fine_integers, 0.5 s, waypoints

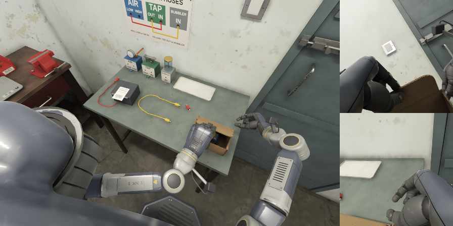R 566 -90 108, 4 73 -69, 100 -6 -1, 6, tips 15 32 125, 16 62 125, 7 44 75, -10 41 66, -22 39 59. L 419 8 199, 84 -21 -49, -50 1 -86, 0, tips 15 -40 124, 16 -53 126, 7 -45 63, -10 -43 56, -22 -42 51. Base. Head 26 55. Camera 97 31 706, 52 25 -82, 44 -90 0
56559,-8978,10834,-18063,-16827,-7647,613,1514,3172,12470,1560,6200,12535,662,4371,7459,-960,4054,6580,-2151,3932,5943,41908,755,19899,-15199,17374,-11027,0,1504,-3968,12409,1634,-5250,12584,664,-4500,6259,-1032,-4324,5589,-2221,-4164,5057,0,0,0,4520,9580

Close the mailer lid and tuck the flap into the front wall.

57743,-3726,8991,-14945,-20142,-5657,614,1529,3248,12473,1560,6216,12596,659,4374,7472,-969,4059,6567,-2135,3942,5946,41960,805,19857,-15195,17334,-10964,0,1427,-4783,12094,1809,-4133,12164,665,-4503,6251,-1065,-4270,5566,-2188,-4163,5048,6,19,2,4515,9573
